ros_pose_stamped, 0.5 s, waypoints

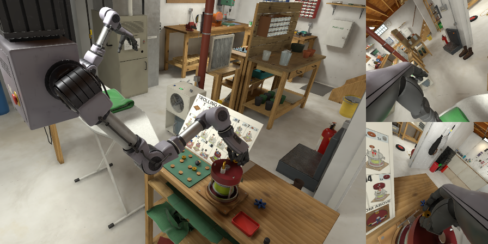R 557 -466 157, -1 0 -100, 41 -91 -1, 15, tips 17 35 123, 22 63 124, 5 66 124, -11 40 63, -27 37 57. L 593 425 416, 0 0 -100, -100 0 0, 96, tips 15 12 123, 26 -105 124, 5 -106 125, -16 -106 122, -40 -102 103. Base. Camera -188 -869 805, 61 61 -51, 73 -68 7
right_pose: {position: {x: 0.5570, y: -0.4658, z: 0.1566}, orientation: {x: -0.978, y: -0.210, z: 0.003, w: 0.002}}
right_gripper: {position: 0.0147}
right_thumb: {thumb_x: 0.0172, thumb_y: 0.0349, thumb_z: 0.1227}
right_index: {index_x: 0.0219, index_y: 0.0631, index_z: 0.1240}
right_middle: {middle_x: 0.0050, middle_y: 0.0660, middle_z: 0.1239}
right_ring: {ring_x: -0.0114, ring_y: 0.0403, ring_z: 0.0631}
right_little: {little_x: -0.0270, little_y: 0.0374, little_z: 0.0571}
left_pose: {position: {x: 0.5927, y: 0.4249, z: 0.4159}, orientation: {x: 0.707, y: -0.707, z: 0.000, w: 0.000}}
left_gripper: {position: 0.0960}
left_thumb: {thumb_x: 0.0150, thumb_y: 0.0120, thumb_z: 0.1231}
left_index: {index_x: 0.0259, index_y: -0.1054, index_z: 0.1244}
left_middle: {middle_x: 0.0050, middle_y: -0.1062, middle_z: 0.1253}
left_ring: {ring_x: -0.0161, ring_y: -0.1064, ring_z: 0.1217}
left_little: {little_x: -0.0397, little_y: -0.1020, little_z: 0.1032}
base: {forward: 0.0000, left: 0.0000, turn_left: 0.000}

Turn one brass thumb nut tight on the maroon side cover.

right_pose: {position: {x: 0.5561, y: -0.4675, z: 0.1559}, orientation: {x: -0.913, y: -0.407, z: 0.001, w: 0.001}}
right_gripper: {position: 0.0234}
right_thumb: {thumb_x: 0.0147, thumb_y: 0.0267, thumb_z: 0.1246}
right_index: {index_x: 0.0222, index_y: 0.0627, index_z: 0.1255}
right_middle: {middle_x: 0.0050, middle_y: 0.0690, middle_z: 0.1250}
right_ring: {ring_x: -0.0114, ring_y: 0.0403, ring_z: 0.0659}
right_little: {little_x: -0.0270, little_y: 0.0374, little_z: 0.0593}
left_pose: {position: {x: 0.5925, y: 0.4246, z: 0.4154}, orientation: {x: 0.707, y: -0.707, z: 0.000, w: 0.000}}
left_thumb: {thumb_x: 0.0150, thumb_y: 0.0119, thumb_z: 0.1231}
base: {forward: 0.0003, left: -0.0005, turn_left: 0.000}
